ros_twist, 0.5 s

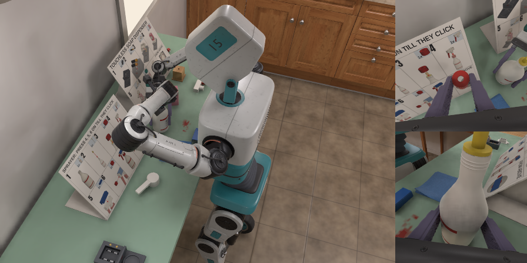R 409 -103 55, -34 75 -57, 91 41 0, 74. L 420 51 249, 54 -8 -84, -25 -97 -7, 36. Base. Camera -166 994 1457, 22 -61 -76, -93 -37 3

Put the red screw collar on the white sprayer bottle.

right_twist: {linear: {x: 0.000, y: 0.000, z: 0.000}, angular: {x: 0.00, y: 0.00, z: 0.00}}
right_gripper: {position: 0.064}
left_twist: {linear: {x: -0.014, y: -0.234, z: 0.015}, angular: {x: -0.09, y: -0.05, z: 0.40}}
left_gripper: {position: 0.026}
cmd_vel: {linear: {x: 0.000, y: 0.000}, angular: {z: 0.000}}
